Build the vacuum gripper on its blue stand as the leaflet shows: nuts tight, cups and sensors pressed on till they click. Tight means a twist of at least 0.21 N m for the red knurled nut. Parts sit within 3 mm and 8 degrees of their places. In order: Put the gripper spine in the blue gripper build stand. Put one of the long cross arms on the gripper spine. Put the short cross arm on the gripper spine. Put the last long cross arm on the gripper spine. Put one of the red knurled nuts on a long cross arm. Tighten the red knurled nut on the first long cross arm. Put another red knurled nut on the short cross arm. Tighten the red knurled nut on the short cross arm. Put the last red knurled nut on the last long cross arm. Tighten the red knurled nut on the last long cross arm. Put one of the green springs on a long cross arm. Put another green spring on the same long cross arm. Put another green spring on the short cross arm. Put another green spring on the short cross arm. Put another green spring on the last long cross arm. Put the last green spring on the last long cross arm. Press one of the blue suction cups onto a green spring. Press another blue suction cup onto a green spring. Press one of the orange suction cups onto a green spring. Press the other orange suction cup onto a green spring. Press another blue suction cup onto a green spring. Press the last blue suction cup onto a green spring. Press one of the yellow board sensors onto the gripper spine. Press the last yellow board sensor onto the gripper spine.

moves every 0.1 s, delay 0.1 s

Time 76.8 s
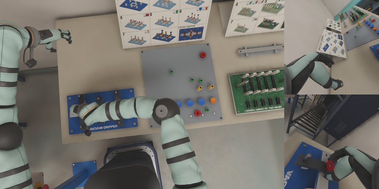C580 R429746272502600501402502520031t512518604i520561605m505561605e519672264 L425687328500600500421500438050t513492605i520429606m505429606e399661245

R500497501499455501500
R503498500498451500500
R501498498499447501500
R500499497499456501500
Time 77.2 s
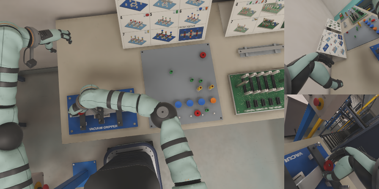C580 R429745273501600501413501451031t512518604i520562605m505561605e512688259 L425687328500600500421500438050t513492605i520429606m505429606e399662245

R500499496499478500500
hold
R502498499501499500500
hold
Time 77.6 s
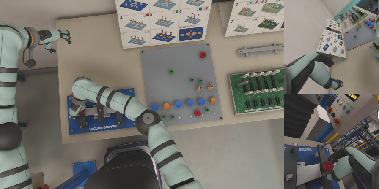C580 R429745272500600500432500427031t512517604i520562605m505561605e505688257 L425687328500600500421500438050t513492605i520429606m505429606e399662245

hold
R501498499500501499500t500505500i500495500m500495500
R501498499500503499500
R501499498500504500500i500495500m500495500
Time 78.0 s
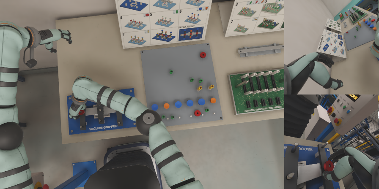C580 R429745272501600500431500427027t512519604i520559605m505559605e506688257 L425687328500600500421500438050t513492605i520429606m505429606e399662245

R502499498500507500500i499499500m500499500
R502498499501526500500t501508498i499498499m500498498
R502499500501544500500t502514496i499495498m500495497e539489517
R502498499501548501500t502514496
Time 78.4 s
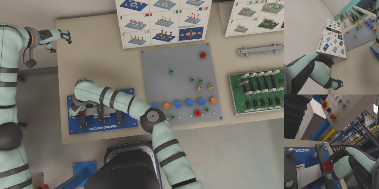C580 R429745272501600501418501443025t512520604i520557605m505557605e512688259 L425687328500600500421500438050t513492605i520429606m505429606e399662245

R501498499500546501500t502514496i499493498m500493498
R501498498500543501500t502513497
R501498498500540501500e499483502
R501498498500540501500e503515499
